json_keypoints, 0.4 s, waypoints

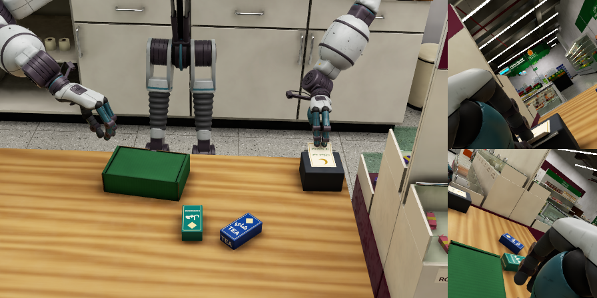R 640 -167 187, 14 33 -93, 46 81 35, 20, tips 21 38 153, 30 78 155, 6 78 154. L 518 484 94, 71 3 -71, -71 -2 -71, 0, tips 22 -48 152, 30 -66 155, 6 -67 154. Base. Camera 2080 186 1152, -82 0 -58, -2 100 2
{"right": {"points": [623.7, -206.7, 299.3, 630.8, -183.3, 180.2, 649.2, -151.1, 194.2], "thumb": [21.1, 38.1, 153.3], "index": [29.7, 78.1, 154.6], "middle": [5.7, 78.1, 154.3]}, "left": {"points": [433.4, 481.2, 178.4, 511.3, 484.1, 86.6, 525.4, 484.6, 100.8], "thumb": [21.9, -47.8, 152.5], "index": [29.9, -66.3, 154.6], "middle": [5.9, -67.0, 154.0]}, "base": [0.0, 0.0, 0.000]}

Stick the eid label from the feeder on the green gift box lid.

{"right": {"points": [623.7, -206.7, 299.4, 630.8, -183.3, 180.2, 649.2, -151.1, 194.2], "thumb": [21.1, 37.9, 153.3], "index": [29.6, 78.0, 154.2], "middle": [5.8, 78.4, 154.4]}, "left": {"points": [432.7, 480.7, 192.3, 510.4, 483.6, 100.3, 524.5, 484.1, 114.4], "thumb": [22.9, -57.1, 149.7], "index": [28.9, -58.3, 151.6], "middle": [6.0, -63.0, 153.1]}}
